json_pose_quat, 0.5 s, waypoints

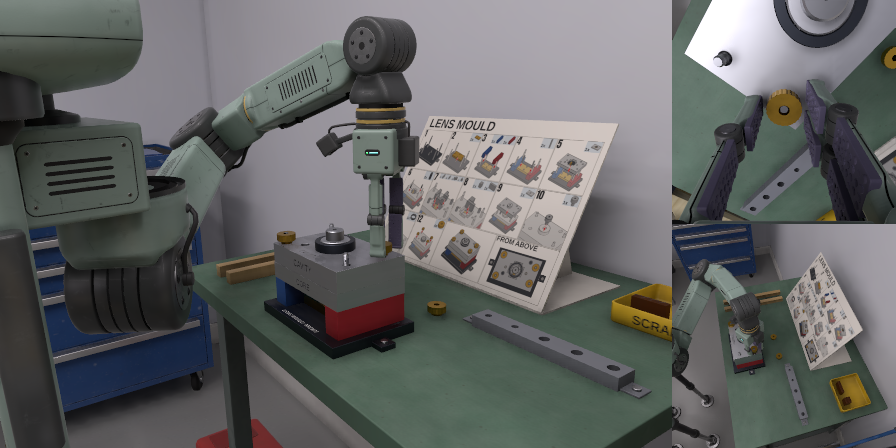R 539 -50 985, 0 1 -100, 82 58 0, 34. Base. Camera 76 -605 1188, 56 79 -24, 81 -58 -4
{"arm": {"position": [0.539, -0.050, 0.985], "rotation": [0.003, -0.459, -0.888, -0.001], "gripper": 0.034}, "base": [0.000, 0.000, 0.000]}

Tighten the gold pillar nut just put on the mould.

{"arm": {"position": [0.539, -0.050, 0.984], "rotation": [0.004, -0.058, -0.998, -0.001]}}
